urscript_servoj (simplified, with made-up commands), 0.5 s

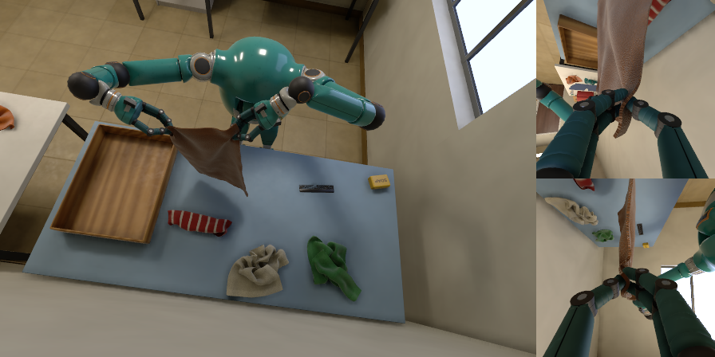R joints 78 87 -12 91 142 -85 -135, 461 -241 426, 11 87 -48, -99 8 -8, 0, tips 0 -7 146, 12 4 147, -12 4 148. L joints 130 68 -57 110 -74 61 107, 459 -21 455, 39 -72 -58, 90 43 7, 0, tips 0 7 146, 12 -5 147, -12 -4 147. Torso joints 412. Base. Camera 864 63 1117, -38 5 -92, -12 99 10
right: servoj([1.3576, 1.5250, -0.2037, 1.5926, 2.4832, -1.4863, -2.3495])
right: rq_move(255)
right: set_thumb([0.000, -0.007, 0.146])
right: set_index([0.012, 0.004, 0.147])
right: set_middle([-0.012, 0.004, 0.148])
left: servoj([2.2695, 1.1865, -0.9886, 1.9222, -1.2862, 1.0583, 1.8720])
left: rq_move(255)
left: set_thumb([0.000, 0.007, 0.146])
left: set_index([0.012, -0.005, 0.147])
left: set_middle([-0.012, -0.004, 0.147])
set_torso([0.412])
set_base([0.000, 0.000, 0.0000])

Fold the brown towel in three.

right: servoj([1.4672, 1.6030, -0.2280, 1.5951, 2.5071, -1.6772, -2.3554])
right: set_thumb([0.000, 0.021, 0.129])
right: set_index([0.012, -0.017, 0.135])
right: set_middle([-0.012, -0.020, 0.134])
left: servoj([2.1621, 1.2222, -0.8898, 2.0309, -1.1416, 1.0162, 1.6540])
left: set_thumb([0.000, -0.020, 0.129])
left: set_index([0.012, 0.017, 0.135])
left: set_middle([-0.012, 0.017, 0.136])
set_torso([0.411])
